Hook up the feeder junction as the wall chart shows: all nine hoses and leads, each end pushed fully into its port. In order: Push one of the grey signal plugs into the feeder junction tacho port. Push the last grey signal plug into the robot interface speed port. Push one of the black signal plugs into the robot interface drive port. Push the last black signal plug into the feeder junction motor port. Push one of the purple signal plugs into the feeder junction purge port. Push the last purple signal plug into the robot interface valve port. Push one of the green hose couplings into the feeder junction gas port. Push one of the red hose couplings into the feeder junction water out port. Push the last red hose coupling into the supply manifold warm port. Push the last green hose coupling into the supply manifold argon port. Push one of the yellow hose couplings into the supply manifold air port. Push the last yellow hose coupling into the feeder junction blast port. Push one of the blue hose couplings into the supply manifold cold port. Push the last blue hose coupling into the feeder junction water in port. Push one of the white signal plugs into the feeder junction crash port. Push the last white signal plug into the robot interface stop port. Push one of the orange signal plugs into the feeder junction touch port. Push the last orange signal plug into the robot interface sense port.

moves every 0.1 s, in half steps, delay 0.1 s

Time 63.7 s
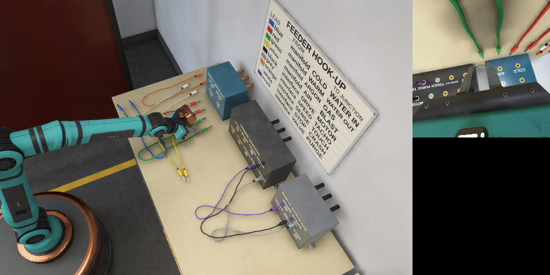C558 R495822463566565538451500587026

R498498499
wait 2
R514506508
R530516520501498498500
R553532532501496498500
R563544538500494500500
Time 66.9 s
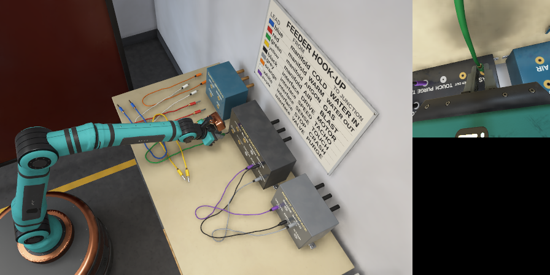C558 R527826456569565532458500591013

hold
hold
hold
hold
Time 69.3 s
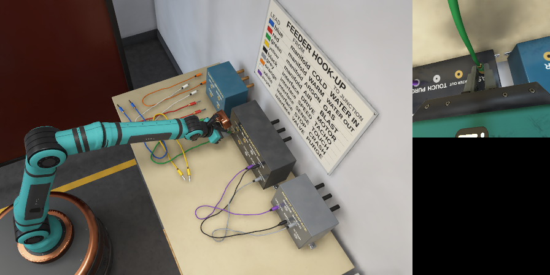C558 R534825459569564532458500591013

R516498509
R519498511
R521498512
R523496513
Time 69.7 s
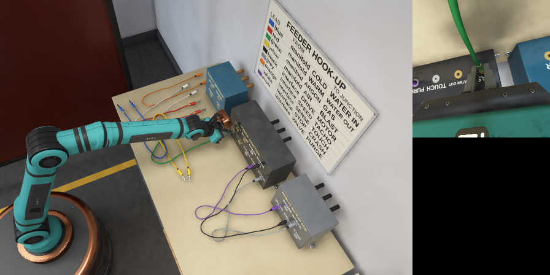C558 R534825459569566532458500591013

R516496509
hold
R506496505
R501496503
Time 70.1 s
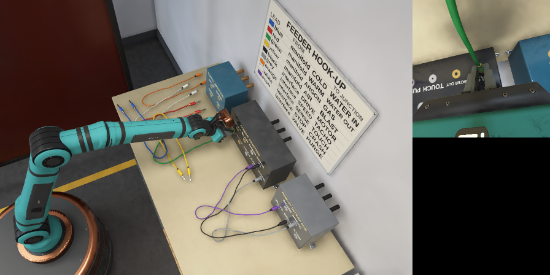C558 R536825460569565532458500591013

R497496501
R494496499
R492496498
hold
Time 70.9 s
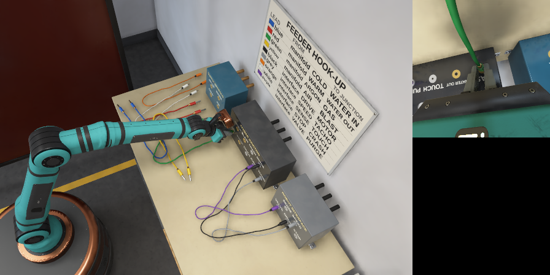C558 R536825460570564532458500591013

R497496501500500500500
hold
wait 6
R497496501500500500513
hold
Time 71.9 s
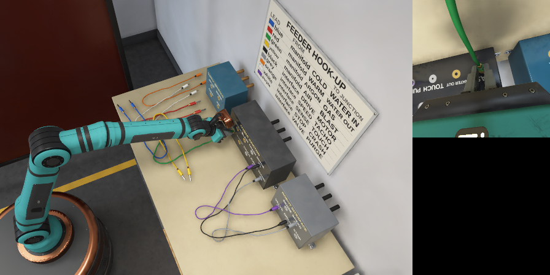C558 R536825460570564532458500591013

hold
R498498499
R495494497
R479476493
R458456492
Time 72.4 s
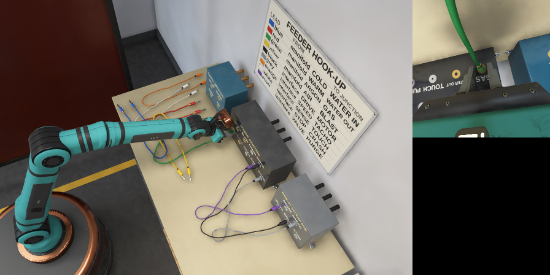C558 R536825460570564532458500591026

R422442506
R394446530
R374466563
R367488589500500500503
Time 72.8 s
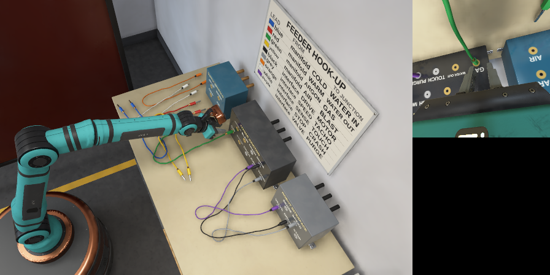C558 R525818462570564532458500591026

R362504604
R361510610
R364514609
R374518603
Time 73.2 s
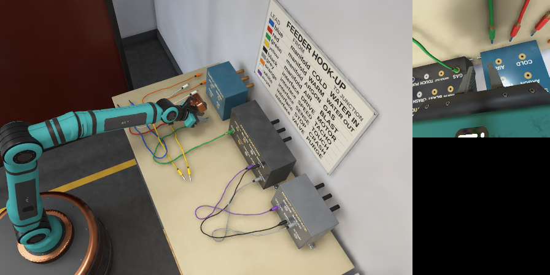C558 R504818477570564532458500591029

R396518584
R421516563
R452510538
hold
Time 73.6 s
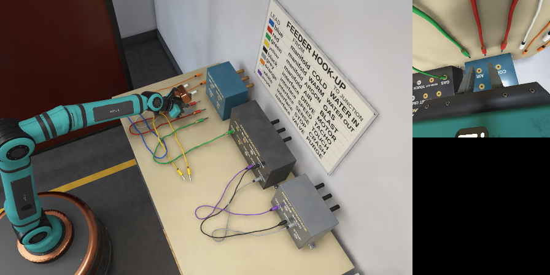C558 R488821490570564532459500591029

hold
hold
hold
hold
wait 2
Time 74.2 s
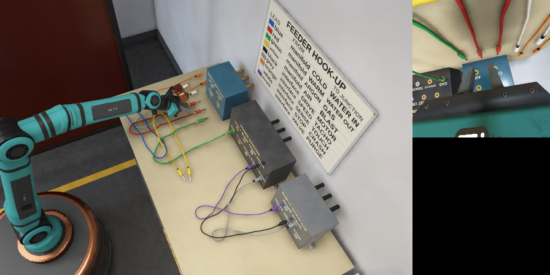C558 R487822492570564532458500591029

R499498497
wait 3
R514506504500500500497
R532516512
R554532522
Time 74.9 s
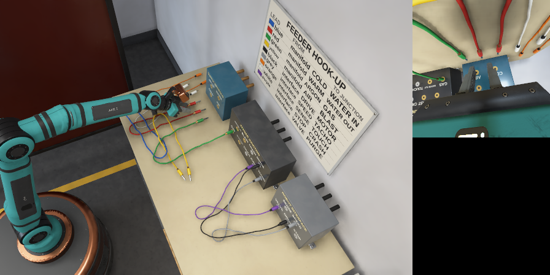C558 R487822492570564532458500591026

R564544527
R557554524500502500500
R541556517
R520548509
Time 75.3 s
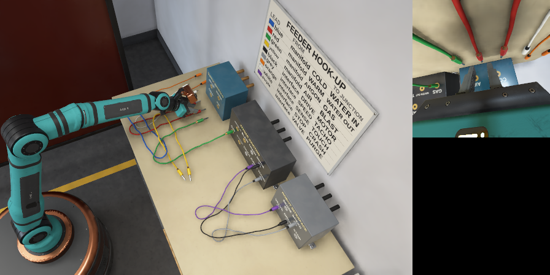C558 R497830496570564532459500591026

R507538503
R502522501
hold
R498504499
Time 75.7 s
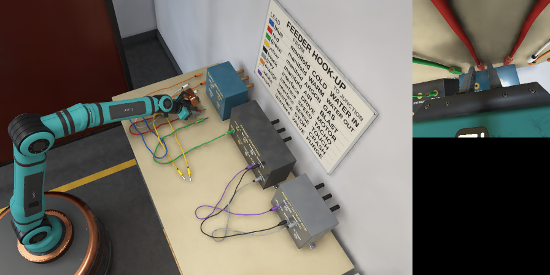C558 R499836496570564531459500591026

hold
hold
R498498499500500500474
hold
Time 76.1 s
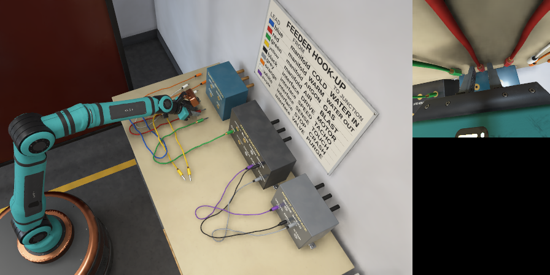C558 R498836496570564531459500591026

hold
hold
hold
hold
R497470497
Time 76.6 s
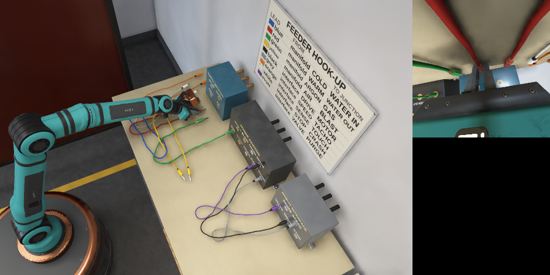C558 R498836496570564531459500591012

R496442494
R502402477
R509378456
R529378421500498500500
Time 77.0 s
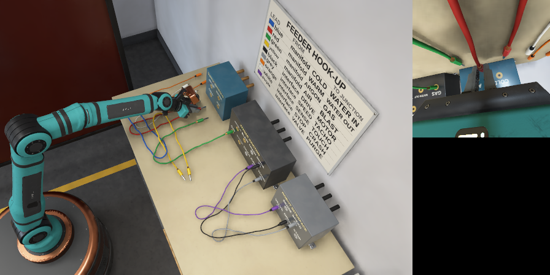C558 R499828495570564531459500591012

R547396390
R565428360
R574454347
R578476340
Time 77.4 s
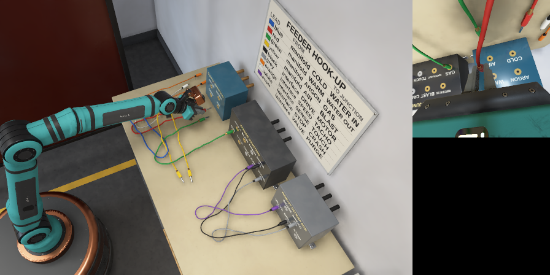C558 R506813478569565532458500591012

R580490336
R580506336
R579522343
R578550373
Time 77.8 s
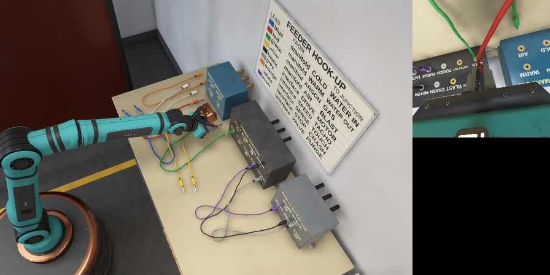C558 R518812454569564532458500591012

R577574410
R571576456
R560564488
R540534505
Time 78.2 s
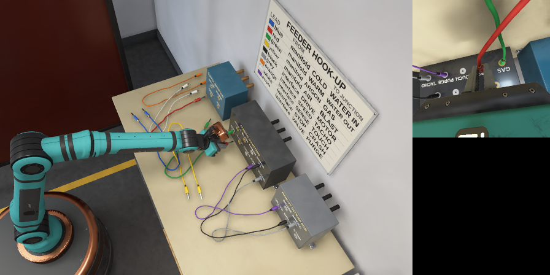C558 R531822440569565532458500591012

hold
R507502503500498500500
hold
hold
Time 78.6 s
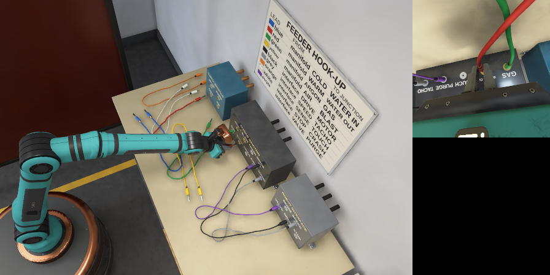C558 R535826440569565532458500591012

R497498501
hold
hold
hold
R497496501
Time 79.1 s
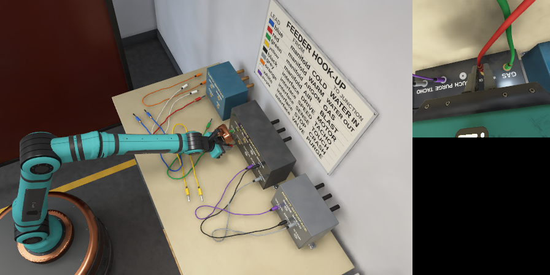C558 R535826441569565532458500591012

R496496503
hold
hold
hold
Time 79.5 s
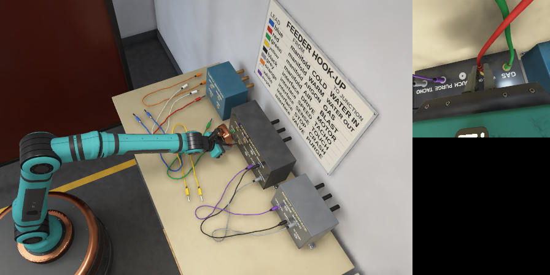C558 R534826441569565532458500591012

hold
R500496500
R504494502
R507494503
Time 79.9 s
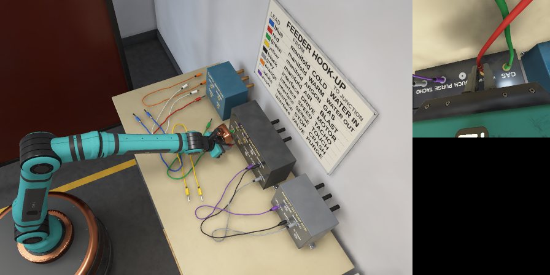C558 R535826441569565532458500591012

R508496506
R510496507
R510496507
R511496505
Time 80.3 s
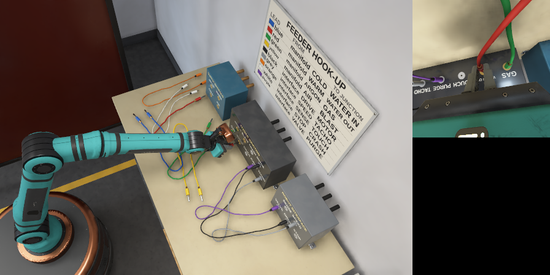C558 R536826442569565532458500591012

R511496505
R511496505
R512496508
R510496507
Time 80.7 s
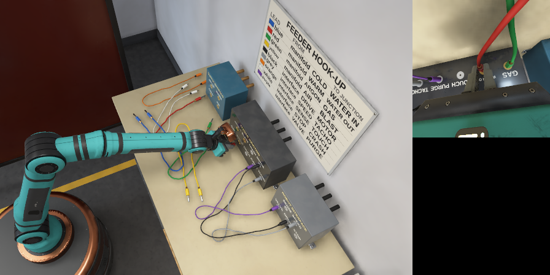C558 R538826443569565532458500591012

R510496507
R512496508
R514496509
R514496509
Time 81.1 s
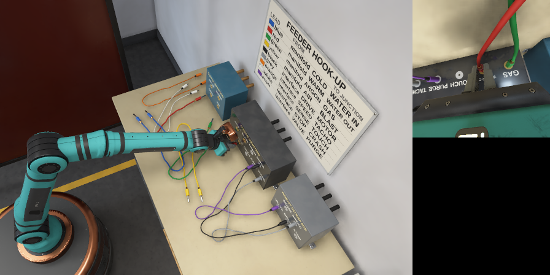C558 R540826443569565532458500591012

R512496508
R515496509
R517496510
R521498512
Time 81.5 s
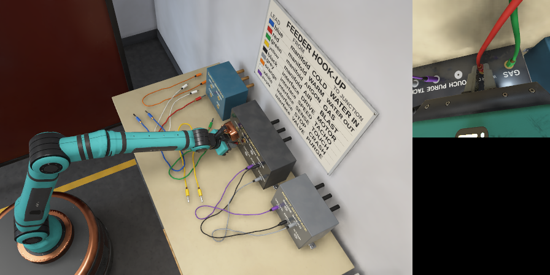C558 R541826444568566532458500591012

R523498513
R521496512
hold
R506496505
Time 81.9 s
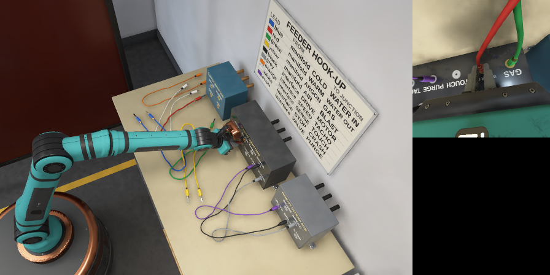C558 R543826445569565532458500591012

R503496504
R497496501
R494496499
R492496498
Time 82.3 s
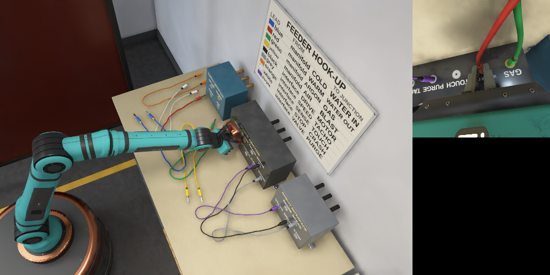C558 R543826445569565532458500591012

hold
hold
hold
R496496500500500500500
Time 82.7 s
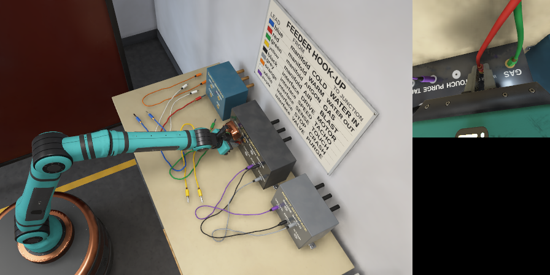C558 R543826445569564532458500591012

hold
hold
hold
R496496498500500500514
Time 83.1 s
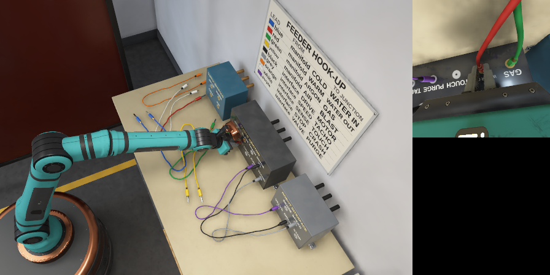C558 R543826445570564532458500591012

hold
hold
hold
R492488498
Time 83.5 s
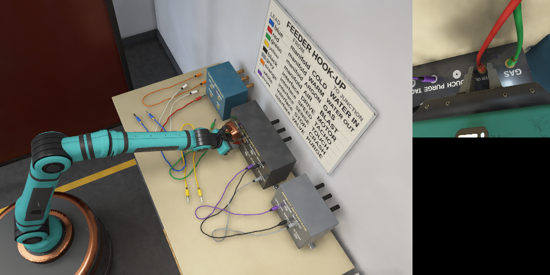C558 R543826445570564532458500591026

R475470493499500502500
R447450495
R412444514
R383450543500498500500
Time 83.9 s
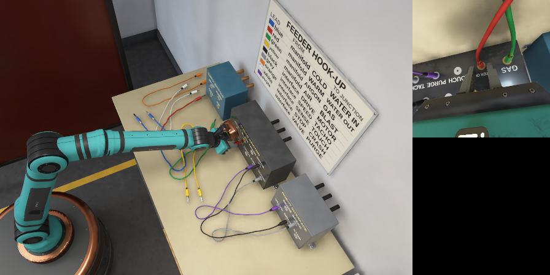C558 R539822444569565532458500591026

R364470576
R356486596500498500503
R351496611500498500500
R352500614
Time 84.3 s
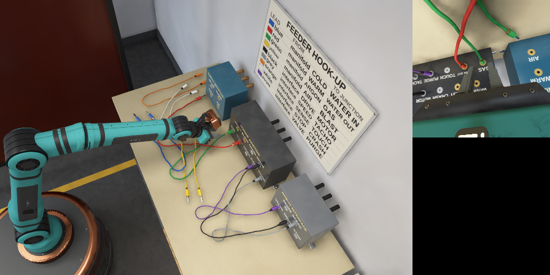C558 R519817455569565533457500590029

R354504613500496500500
R370512602
R397522582
R428528556
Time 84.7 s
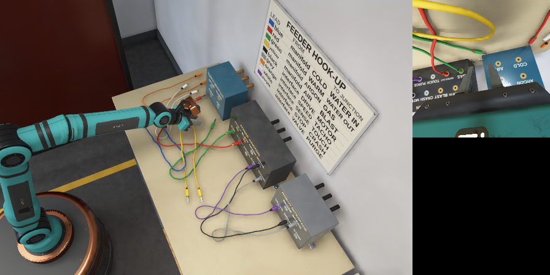C558 R497818472569564533456500590029

R458522531
hold
hold
hold
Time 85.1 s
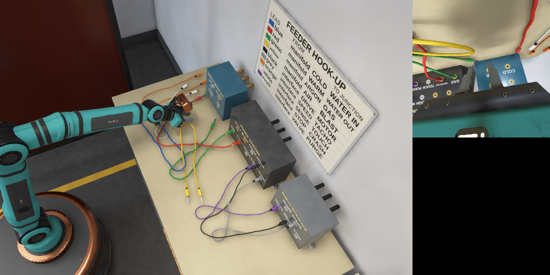C558 R490822477569564534456500590029

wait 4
R501498498
hold
hold
hold
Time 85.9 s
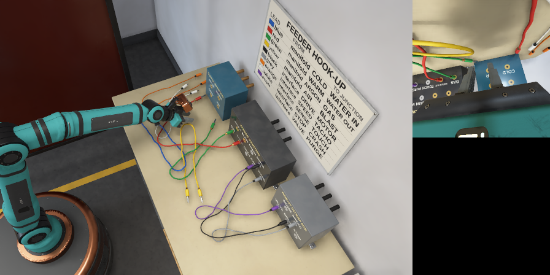C558 R491822477568565534456500590029

R503502521501498498500
R508506546501496498497
R516512581500492500500
R523516606500490500500
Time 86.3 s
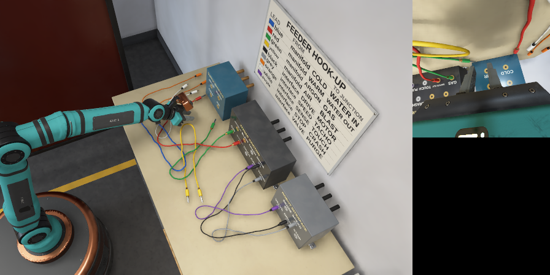C558 R491823481568564535455500589026

R527518622500488500500
R526520629500486500500
R524520630501486498500
R523524624501486498500
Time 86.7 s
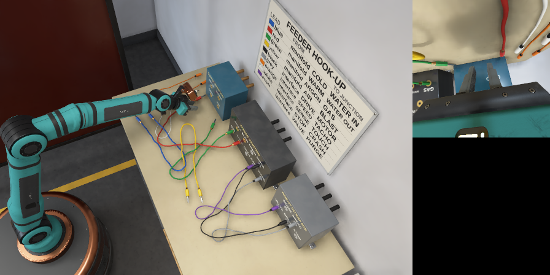C558 R496826500566565538449500586026

R519534605
R514544579
R506546549
R501540524
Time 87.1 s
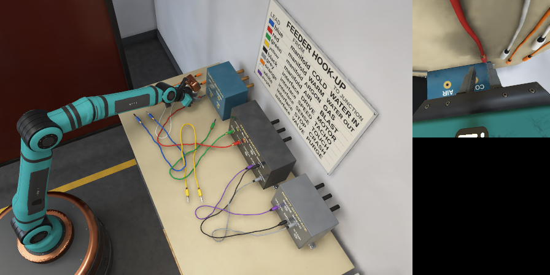C558 R499832516564564542445500584026

R498526506
hold
hold
hold
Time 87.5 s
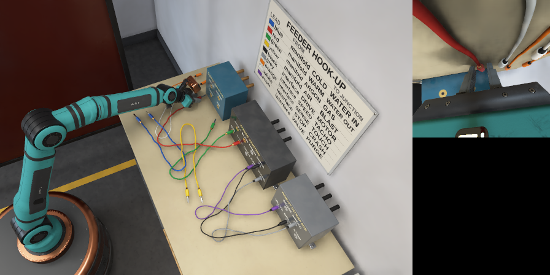C558 R499836518564564542445500584026

R498498499500500500474
hold
hold
hold
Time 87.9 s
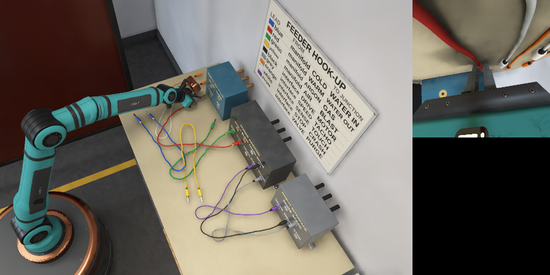C558 R499836518564564542445500584012

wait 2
R488480492
R480458480
R483424457500504500500
R495400432500510500500
R511390402500516500500
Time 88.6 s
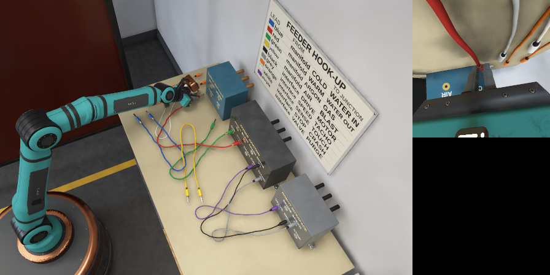C558 R497830514565564542446500584012

R528392381499522502500
R544402377500522500500
R559418388500518500500
R564446430500512500500
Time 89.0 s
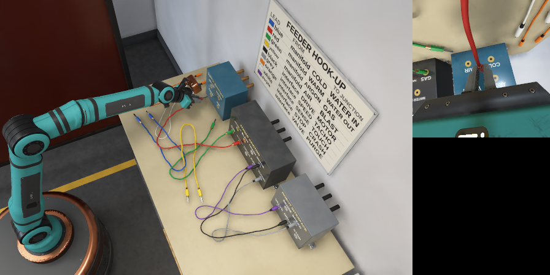C558 R501814497568564535455500589012

R563474469
R543492494
hold
hold
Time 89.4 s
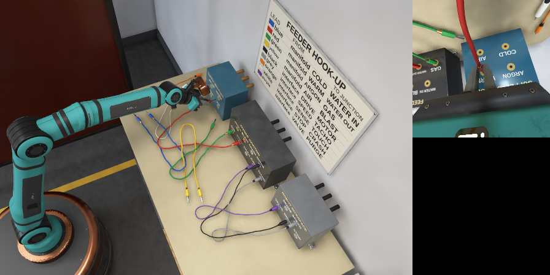C558 R510810491569565532458500591012

R500494500
hold
hold
hold
